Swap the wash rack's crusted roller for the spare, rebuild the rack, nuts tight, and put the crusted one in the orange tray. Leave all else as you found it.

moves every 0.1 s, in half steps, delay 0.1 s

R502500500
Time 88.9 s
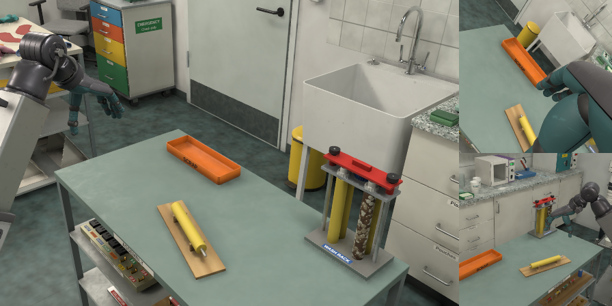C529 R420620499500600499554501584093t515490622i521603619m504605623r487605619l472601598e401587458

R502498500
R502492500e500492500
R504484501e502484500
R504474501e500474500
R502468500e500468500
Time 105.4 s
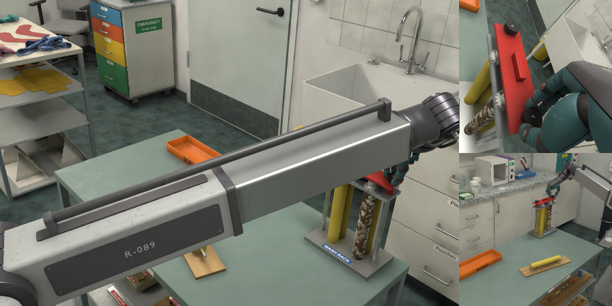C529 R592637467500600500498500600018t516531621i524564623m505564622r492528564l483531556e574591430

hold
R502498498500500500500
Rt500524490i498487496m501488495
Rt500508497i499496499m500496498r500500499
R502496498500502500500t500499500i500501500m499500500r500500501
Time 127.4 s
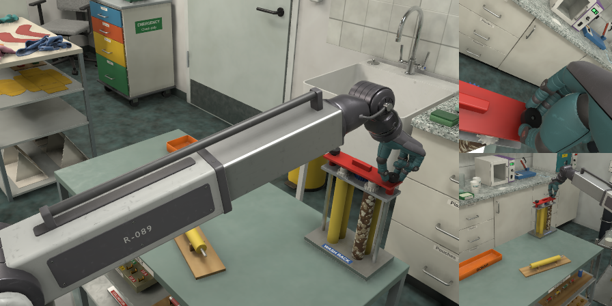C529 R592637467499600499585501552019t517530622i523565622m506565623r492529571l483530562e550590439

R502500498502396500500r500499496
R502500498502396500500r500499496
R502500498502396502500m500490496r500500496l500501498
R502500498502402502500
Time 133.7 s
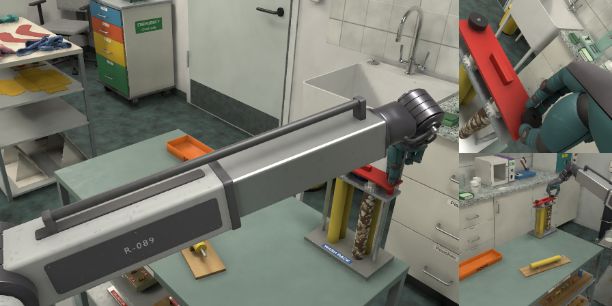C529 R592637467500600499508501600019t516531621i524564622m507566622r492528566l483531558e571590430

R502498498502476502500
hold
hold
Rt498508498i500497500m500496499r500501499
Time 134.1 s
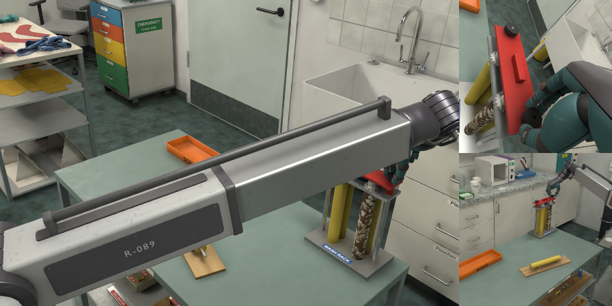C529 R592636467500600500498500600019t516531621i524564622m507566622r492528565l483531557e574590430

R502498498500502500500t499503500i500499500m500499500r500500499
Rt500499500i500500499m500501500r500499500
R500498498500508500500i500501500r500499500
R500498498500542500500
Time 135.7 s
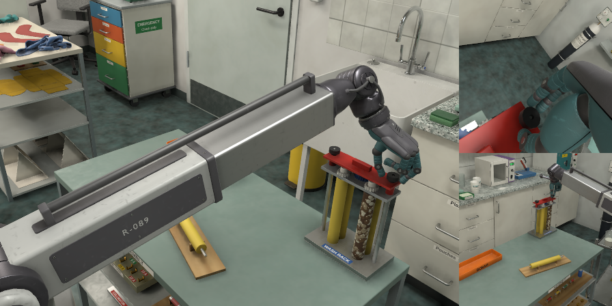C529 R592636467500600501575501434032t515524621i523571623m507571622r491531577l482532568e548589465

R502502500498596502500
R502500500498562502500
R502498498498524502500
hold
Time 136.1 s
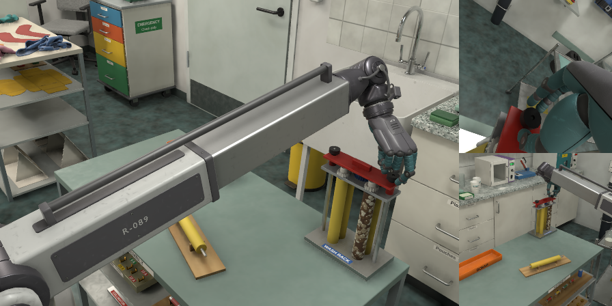C529 R592636467500600500546500411032t515524621i523571623m507571622r491531578l482532570e557589475

hold
R501502496t500501500i500499500m500499500
Rt500504500i500496500m500496500
R503502497500498500500t500508500i500493500m500492500
R502500498500492500500t500510501i500490500m500491501
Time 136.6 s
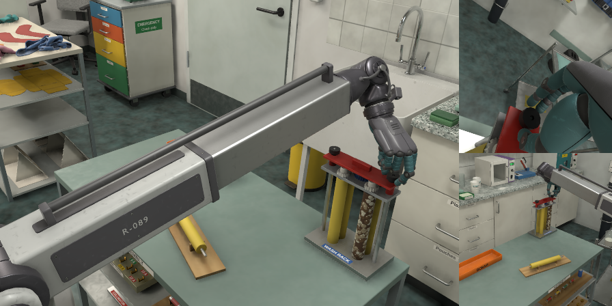C529 R592636467500600500546500411027t515526621i523569623m507568622r491531578l482532570e557590475

R502500498500456500500t500502500i500500499m499500500r500500499l501500500
R500500498500418500500t501507497i500500499m499500498r500499496l501500498
R500500498500400500500t502512495i499497499m499497497l502499496
R500500498500398498500t500512495i499495499r500499496
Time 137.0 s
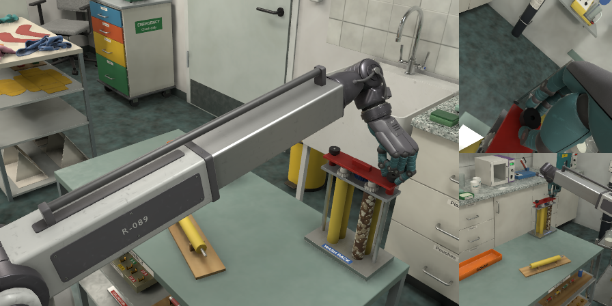C529 R592637467499600500577501437022t516529622i523567622m506566622r492531577l482532569e548590465

R500498498500396498500t499512496i499493499m500494498r500499496l502499496
R503498497500396498500i499493498m501493498r500499496l502499496
R503498497502396498500r500499496l501499496
R501498496502396500500r500499496l501499496
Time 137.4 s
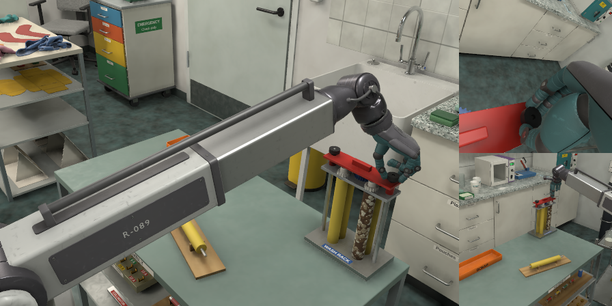C529 R592637467499600499598501517020t516530621i523566622m506565622r492530572l484530563e545590446

R500498498502398500500t499512496m500494498r500499496
R502498498502398500500i499493499r500499496l501500498
R500498498502396500500r500499496l500501498
R500498498502396500500
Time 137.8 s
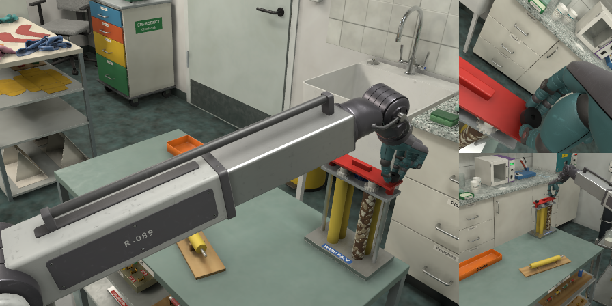C529 R592636467500600499559501581020t515530621i523566623m506565622r492528568l484530559e557590433

R500500498502396502500r500500496l500501499
R500500500502402502500
R502498500502438502500r500500497l500501499
R500498500502476502500
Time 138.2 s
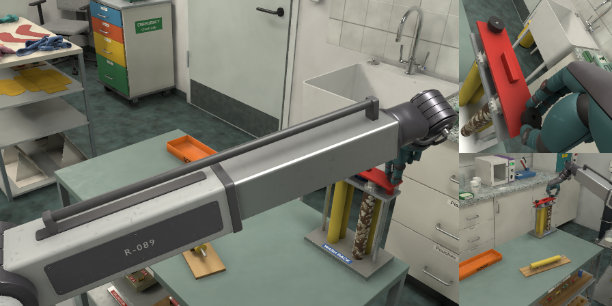C529 R592636467501600500502500600020t515530621i523565623m506565622r492528566l483530558e573590430

hold
Rt499510497i500495499m500495498r500501498
Rt500506498i500497499m500497499
R500498498t500502500i500499500m500499500r500500499
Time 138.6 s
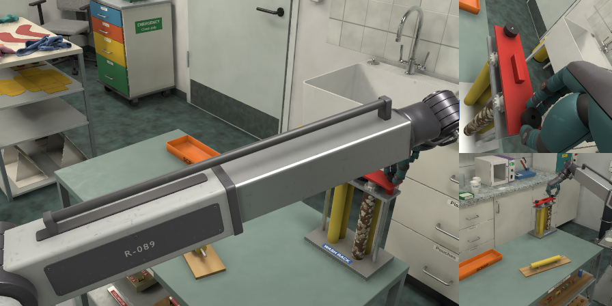C529 R592636467500600500498500600020t515530621i524565623m506565622r492529564l483531557e574590430

R500498498500502500500t501500500i499500500m500501500r500499501
Ri499501500
R500498498500508500500t500500499m500501500
R500498498500544500500t500499500i500501500m500501500
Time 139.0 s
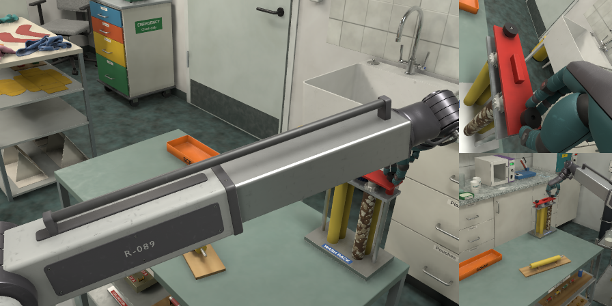C529 R592636467500600500499500600023t515529622i523567623m506567623r492528565l483531557e573590430

R500498498500582500500t500497500i500503500m500503500
R498498498500598500500t500497500i500503500
R500500500500602500500
R500500500500604498500t500498500m500501500r499501505l499501504
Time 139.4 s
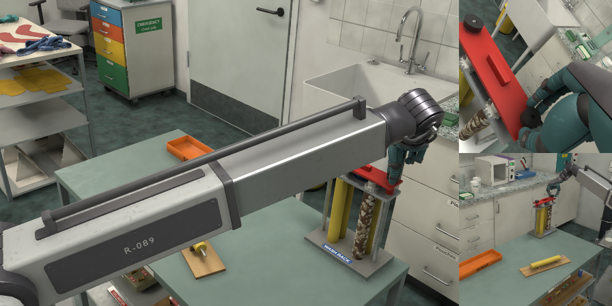C529 R592636467499600500554501584029t515526621i523570623m506570623r492528565l483531557e557590433

R500500500500604498500i500501500m500501500r499501506l499500506
R500498500500602498500m500501500r500500506l500500510
R502498500498602498500t500499500i501501500m500501500r500502508l500501507
R502498500498604498500r500502505
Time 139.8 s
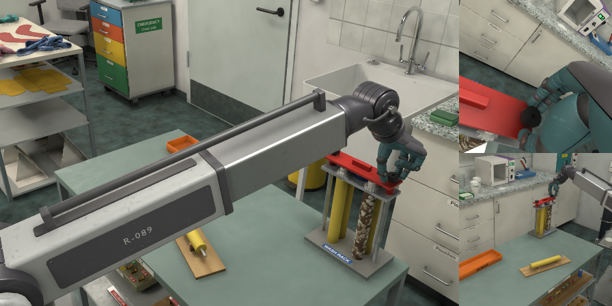C529 R592636467498600501597501523031t515525621i523571623m506571623r492529572l482531564e545590446

R504500501498604500500r499502504l500501502
R504500501498604500500l500500504
R504500501498604500500
R502500500498604500500r500501501l500500502
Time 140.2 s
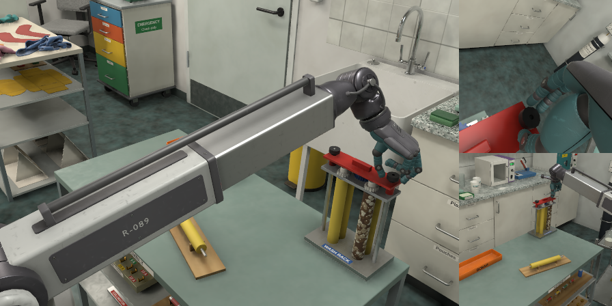C529 R592636467500600501581501442032t515524621i524571623m506571623r491531578l482532569e548589465

R502500498498598502500l500500501
R502500498498562502500
R502500498498524502500
hold
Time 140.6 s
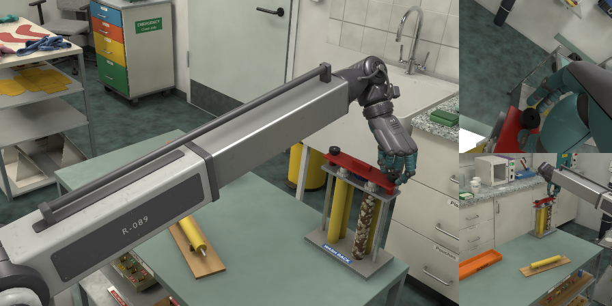C529 R592636467500600500546500411032t515524621i524571623m506571623r491532578l482532570e557589475

hold
R502500498t500501500m500499500
R503502497500498500500t500504500i500497500m500495500
Rt500508500i500493500m500492500
R502500498500492500500t500510501i500490500m500490501
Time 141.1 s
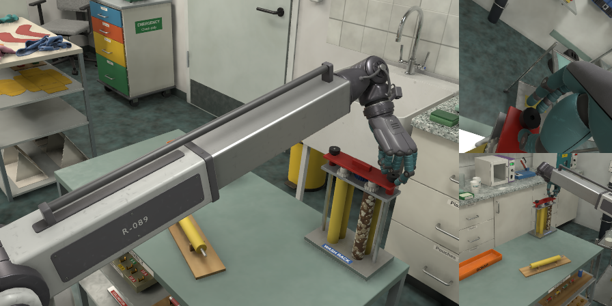C529 R592636467500600500547500412028t515526621i524570623m506568623r491532578l482532570e557589475

R502500498500456500500t500498500i500495500m500496500
R502500498500418500500t501500500i500499500m500499500
R500500498500402500500t501507497i499498499m500497498r500499498
R500500498500396500500t501514496i499495498m500494497r500499496l501500497
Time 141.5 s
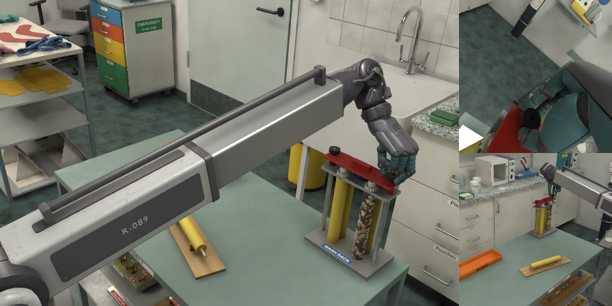C529 R593636467499600500577501437023t515527622i524565623m506564623r491532578l482532570e548590465

R500500500500396498500t501517495i498492498m500492497l502499496
R500498500502396498500t501515495r500499496
R500498500502396498500r500499496l502500496
R500498498502396498500t501513496i499491498m500492497r500499496l501499496
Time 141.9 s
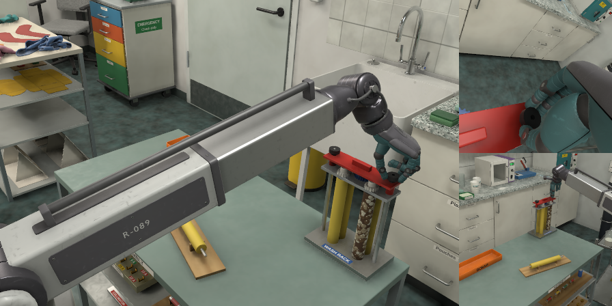C529 R592636467499600499598501517019t515530622i524565623m506564623r492530574l483531565e545590446

R500498498502398500500r500499496l501499496
R500498498502398500500r500499496l501499496
R500500500502396500500
R500500500502396500500t500513496r500499496l500500498
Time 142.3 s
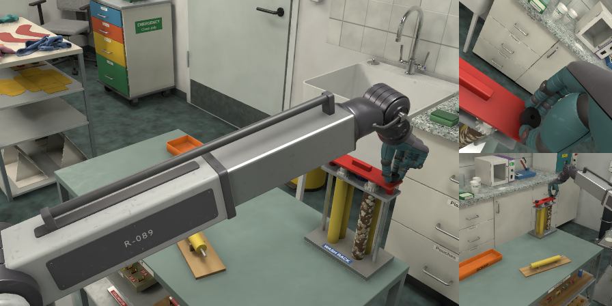C529 R593636467500600499567501574019t516530622i524565623m506564623r492529570l484530561e557590433

R500500500502396502500
R500500500502402502500r500499496l500501498
R500498498502438502500
R498498498500478502500r500500496
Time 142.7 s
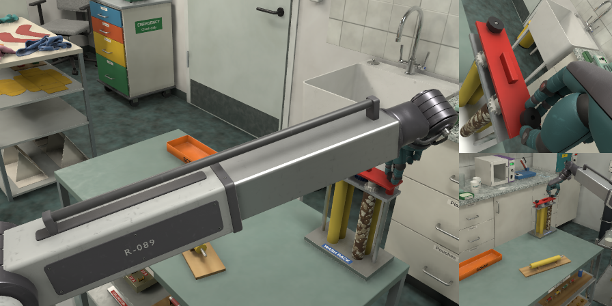C529 R593636467500600500499500600019t515530622i524565623m506563623r492528567l483531558e574589430

R498500498500496502500t501511496i499493498m500493497l500500499
Rt501510497i499494499m500494498
Rt501511496m500493497r500501497
Rt501509497i499495499m500494498r500500498
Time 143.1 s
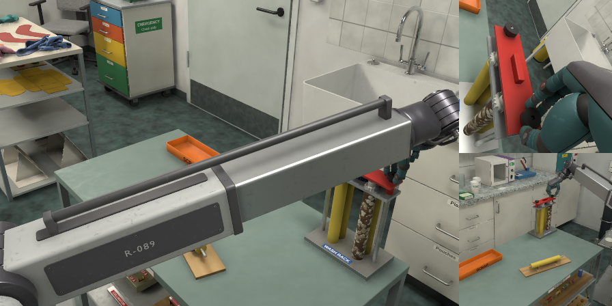C529 R593636467500600500497500600020t515530622i524565623m506564623r492529564l483531556e574590430

R500498498t500503499i500498499m500498499r500500499
R500498498500502500500t500499500i500500499m500501500r500500501
Ri500501500r500500501
R498498498500510500500t500499500m500501500
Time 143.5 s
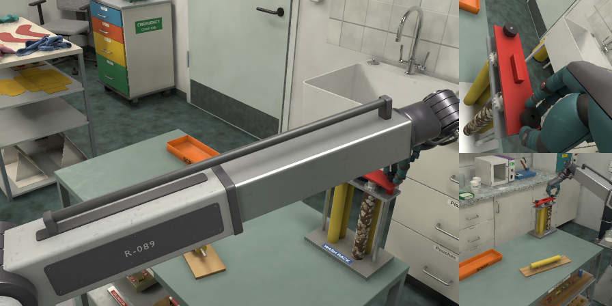C529 R593636467500600500498500600023t515528622i525566623m506565623r492528565l483531556e574589430

R500498498500544502500t500499500i500501500
R500498498500582500500t500497500i500503500m500503500
R498498498500600500500t500495500i500505500m500507499r500500503l500500503
R498498500500602498500t500496500i499504500m500506499r499501506l500500508
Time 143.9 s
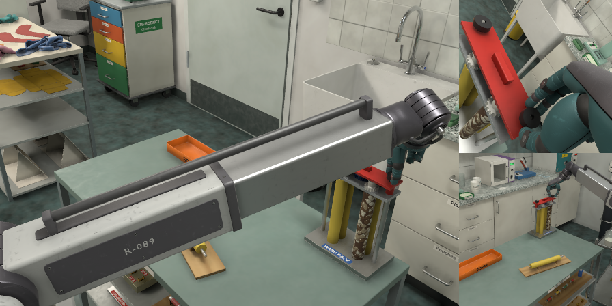C529 R592636467499600499546501589028t514526622i525569623m506569623r492528566l483531557e561589431

R500500500500604498500m500503500l500500506
R502500500500604498500l500501509
R502498500500604498500t501500500r500501503
R502498502500604498500r500501503
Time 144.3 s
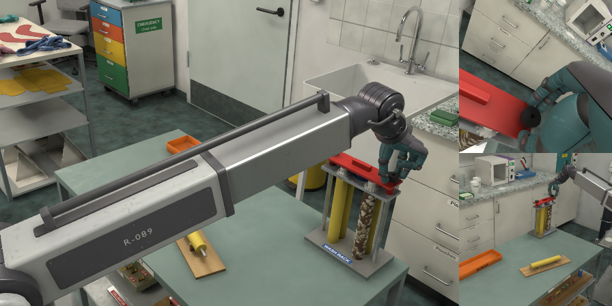C529 R592636467498600500595502532033t514523622i524571623m506572623r491530573l482531566e547590442

R502498502498604498500r500501503l500502505
R502498500498604500500r500501503l500501502
R502500500498604500500l500501502
R504500501498604500500l500501502
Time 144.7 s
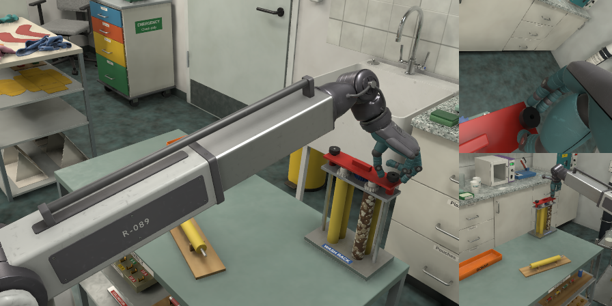C529 R592636467499600501591501458033t515523622i524571623m506572623r492531577l482532569e546589460

R504500501498604500500
R504500499498598500500
R502500498498562502500
R502500498498524502500
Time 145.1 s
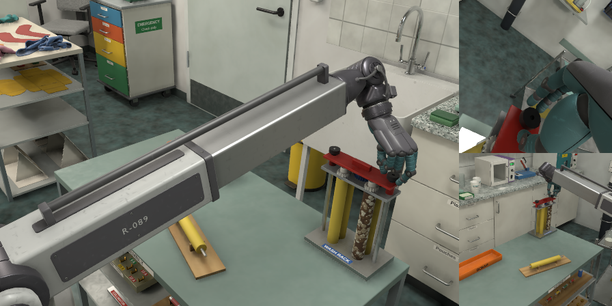C529 R592636467500600501548501412033t515523622i524571623m506572623r492531578l482532570e556589474

hold
hold
Rt500501500m500498500
R503500497t500505500i500496500m500494500
R503500497500498500500t500508500i500493500m500491500
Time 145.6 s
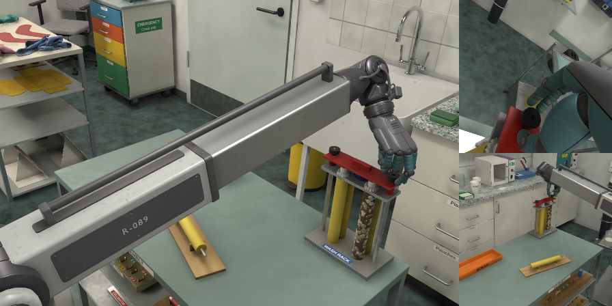C529 R593636467500600500546500411028t515526622i524570623m506568623r492531578l482533570e557589475

R502500498500490500500t500510501i500490500m500494500
R502500498500456500500t500498500i500496500m500494500
R500500498500420500500i500497500m500499500
R500500498500402500500t500507497m500496498r500500499l501500500
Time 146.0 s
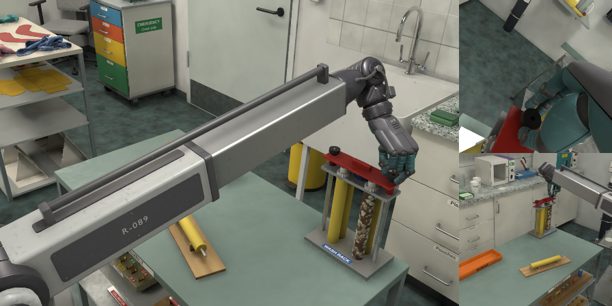C529 R593636467499600500571500429023t515526622i524565623m506564624r492531578l482533570e551589469

R500500500500396500500t501514496i499495499m500494497r500499496l501499497
R500500500500396498500t501518495i499492498m500492496l502499496
R500500500502396498500m500492497r500499496
R500500500502396498500t501515496i499491498r500499496l502500496
